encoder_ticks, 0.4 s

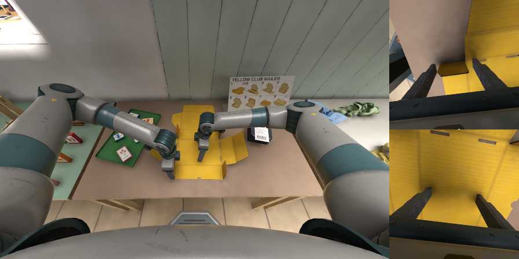R joints 69 22 -101 102 66 -70 -5, 513 -28 836, 0 10 -99, -100 1 0, 110. L joints 79 28 -119 126 60 -70 15, 397 110 865, 0 0 -100, 100 -1 0, 90. Torso joints 830. Base. Head 0 53. Camera 130 1 1547, 60 0 -80, 0 -100 0
2828,2304,895,3207,2801,1252,1990,110,2947,2367,698,3484,2736,1251,2224,90,830,0,0,2048,2049,2649

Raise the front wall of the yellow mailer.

2816,2301,891,3193,2792,1261,1984,110,2959,2368,705,3468,2757,1257,2202,90,830,0,0,2048,2050,2648
